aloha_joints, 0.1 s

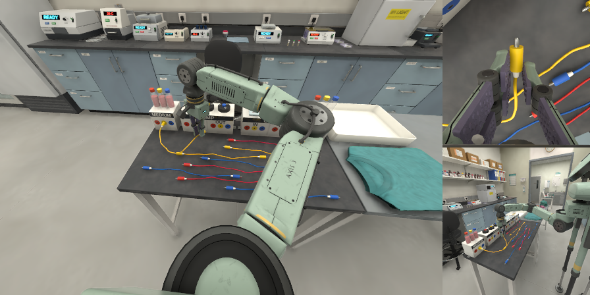R joints 34 102 -81 98 103 -97 103, 714 141 84, 0 0 -100, -61 -79 0, 13. Torso joints 580. Base. Head 5 47. Camera 235 7 509, 68 6 -73, 9 -100 0
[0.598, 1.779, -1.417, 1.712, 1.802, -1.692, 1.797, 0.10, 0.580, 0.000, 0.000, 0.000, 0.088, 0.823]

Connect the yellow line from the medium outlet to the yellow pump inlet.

[0.535, 1.764, -1.418, 1.649, 1.778, -1.708, 1.622, 0.00, 0.580, 0.000, 0.000, 0.000, 0.087, 0.823]
